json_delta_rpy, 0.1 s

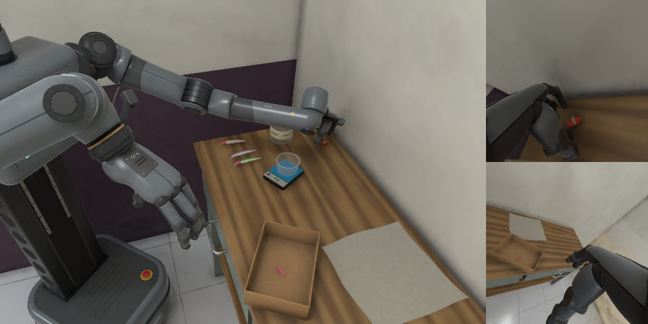R 560 -117 1094, 0 0 -100, 100 0 0, 96, tips 17 -13 122, 29 106 123, 6 107 125, -18 107 121. L 649 588 807, -1 0 -100, -10 -100 0, 24, tips 17 -18 107, 26 -74 109, 6 -44 75, -13 -40 67. Camera 847 -404 1544, -34 67 -66, 89 46 1

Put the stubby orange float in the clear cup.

{"left": {"position": {"x": 0.1, "y": 2.0, "z": 0.0}}}
